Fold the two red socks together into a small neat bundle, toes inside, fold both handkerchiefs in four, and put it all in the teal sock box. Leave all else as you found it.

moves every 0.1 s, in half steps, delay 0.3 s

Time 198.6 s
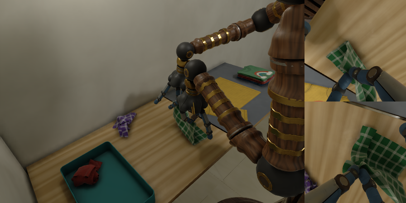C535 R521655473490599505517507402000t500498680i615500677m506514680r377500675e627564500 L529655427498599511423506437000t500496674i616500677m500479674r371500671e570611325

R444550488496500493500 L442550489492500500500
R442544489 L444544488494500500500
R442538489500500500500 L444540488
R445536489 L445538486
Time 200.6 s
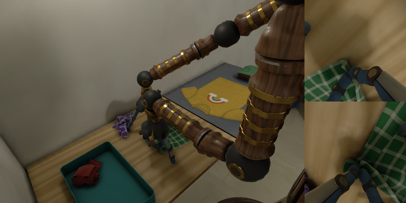C535 R481685466500600500518500402000t500498680i615500677m506514680r377500675e574566464 L490685420500600501423500437000t500496674i616500677m500479674r371500671e555613337

R485498490500506506500 L499500496500480500500
R479500487501510507500 L500502494501472501500
R478502485503510506500 L499502493499468501500
R479502484503510506500 L500500492499470501500
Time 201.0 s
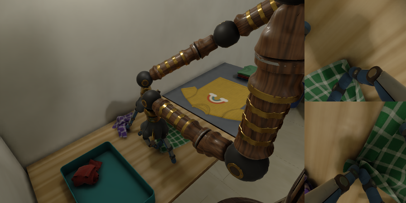C535 R480685465499600500516500401000t500498680i615500677m506514680r377500675e574566463 L489685419501600500427500432000t500496674i616500677m500479674r371500671e554613337

R483500488501508507500 L500500494500478500500
R490498493 L502500496500486500500
R500498497500502503500 L503498500500492500500
L503498500
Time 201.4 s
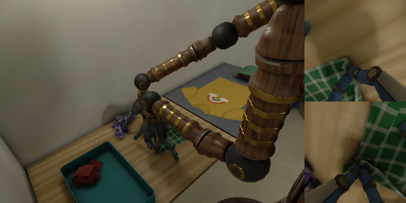C535 R474686462495600502509502400000t500498680i615500677m506514680r377500675e570566458 L489685418500600500444500417000t500496674i616500677m500479674r371500671e555613337

hold
R503496500
hold
hold
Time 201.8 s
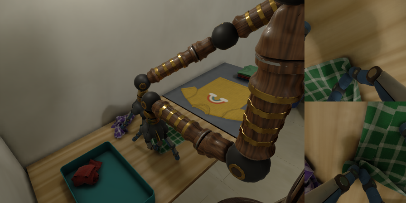C535 R473686462493600502508503400000t500498680i615500677m506514680r377500675e570566458 L489685418500600500448500415000t500496674i616500677m500479674r371500671e555613337

R504496499 L504498502
R506494500
Re492492500
hold
hold
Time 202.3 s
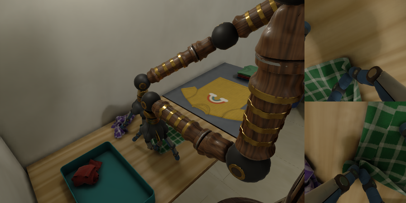C535 R473685462493600502508503400000t500498680i615500677m506514680r377500675e570566458 L489685418500600500448500415000t500496674i616500677m500479674r371500671e555613337

hold
hold
Rt500528481i503500498m494461468r497500498 Lt500485486i503500499m500527482r498500499
R501496499t500504494i515500492m494489487r487500491 L502498496t500511500i514500492m500505496r495500496
Rt500476500i521500488m494525498r479500485 L500496494t500543506i523500486m500478504r487500490
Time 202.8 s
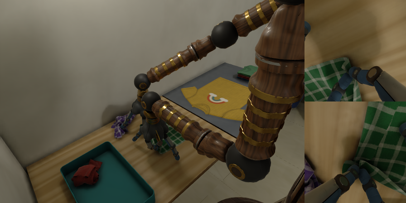C535 R473685462493600502508503400000t500498680i615500677m506514680r377500675e570565459 L489685418500600500448500415000t500496674i616500677m500479674r371500671e555613337

R500494500t500453500i523500486m494538500r481500486 L500494492t500552506i520500487m500467507r487500490
R500490500t500454500i518500487m496540503 L499492490t500537503i517500487m500468507r488500491
R501484499500500497500t500476498m499522502r494500494 L497488489t500519499i510500492m500483502r494500495
R504472502499498496500t500490499r494500495 L499474490500496500500m500494500r495500496
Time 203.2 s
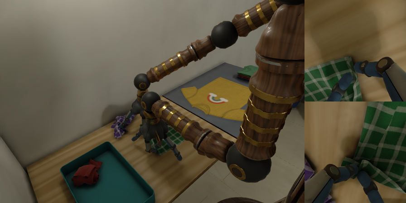C535 R473685462493600502508503400016t500486679i632500668m501522675r366500667e570565458 L488685417500600500448500415032t500523678i633500668m500472674r366500668e555613337

R507458502499496496500i503500497 L499460490500494500500t500504500r496500496
R515446505499496493500 L497448491500490500500r497500497
R524444505497496491500 L497444497500484500500r497500497
R539456506497494494500 L495456513500470500500r495500496
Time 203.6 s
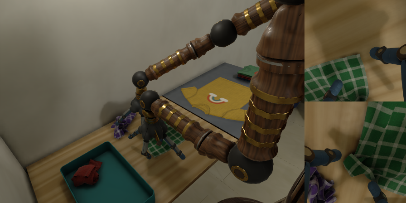C535 R472681462495600502509502400083t500450679i644500660m500553679r355500658e569564459 L488681415500600500449500414084t500552678i646500657m500448679r356500660e556613336

R558470508499494496500 L494472528500458500500
R575484511499494499500e564508564 L492484538499450499500r497500497
R585490513499492499500 L491490545500446500500
R593494513499492499500m502501500 L489492552500448500500
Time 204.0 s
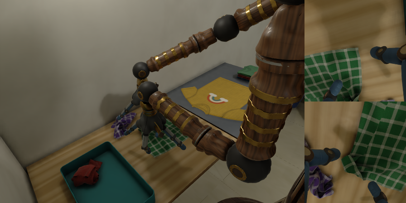C535 R479671463499600501512501401085t500448679i643500660m500553679r354500657e575562469 L486671416500600501465501406085t500552679i646500657m500448679r355500659e555613336

R600496506499490499500 L487490559500452500500
R604494514500490497500 L487490559500460500500
R607492514500490497500e592508547 L490490559500468500500
R604492514499492499500e591502543 L489490558500478500500
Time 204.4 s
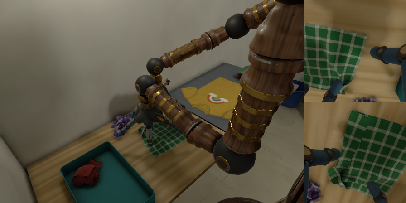C535 R496669466499600500518501402085t500448679i643500660m500552679r354500657e592564483 L484669426500600500504500400085t500552679i646500657m500448679r354500657e548612342

R596494513499492499500 L489490552500488500500
R571496510 L492492538503494500500
R545498504500496497500 L497496523503498500500
R523498500 L498498507
